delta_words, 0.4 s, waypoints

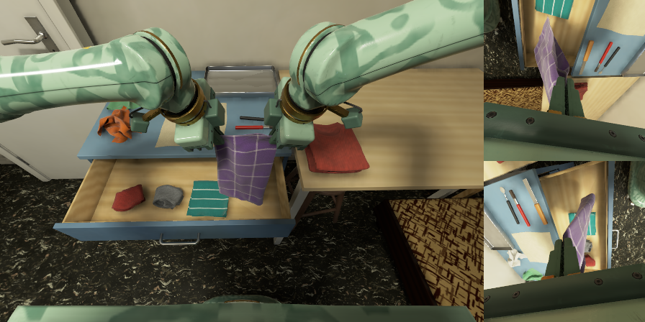R 70 325 298, -16 94 32, -1 32 -95, 2. L -50 326 297, 28 91 31, 0 -32 95, 2. Base. Head 0 54. Camera 1367, 0 81 59, 100 0 0

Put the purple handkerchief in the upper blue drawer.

R right 25 down 108 near 8 tipnear 5 ccw 1 tipright 1 close 2 L right 24 down 108 near 9 tipnear 5 close 2 B500500500
